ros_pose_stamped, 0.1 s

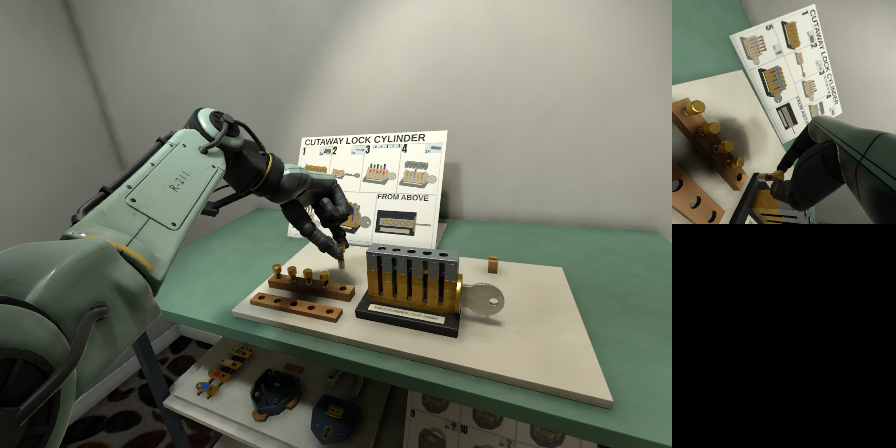R 471 189 126, 27 -45 -85, 91 42 7, 5, tips 19 37 149, 22 68 151, 8 53 76, -13 50 69. Camera 155 -201 358, 58 73 -36, 75 -65 -10
pose: {position: {x: 0.4706, y: 0.1893, z: 0.1261}, orientation: {x: 0.526, y: 0.805, z: -0.116, w: 0.246}}
gripper: {position: 0.0048}
thumb: {thumb_x: 0.0192, thumb_y: 0.0369, thumb_z: 0.1489}
index: {index_x: 0.0215, index_y: 0.0683, index_z: 0.1507}
middle: {middle_x: 0.0083, middle_y: 0.0534, middle_z: 0.0764}
ring: {ring_x: -0.0133, ring_y: 0.0505, ring_z: 0.0686}

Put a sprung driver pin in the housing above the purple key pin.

pose: {position: {x: 0.4763, y: 0.1791, z: 0.1710}, orientation: {x: 0.527, y: 0.805, z: -0.119, w: 0.246}}
gripper: {position: 0.0000}
thumb: {thumb_x: 0.0203, thumb_y: 0.0497, thumb_z: 0.1457}
index: {index_x: 0.0235, index_y: 0.0556, index_z: 0.1465}
middle: {middle_x: 0.0083, middle_y: 0.0535, middle_z: 0.0760}
ring: {ring_x: -0.0133, ring_y: 0.0521, ring_z: 0.0669}
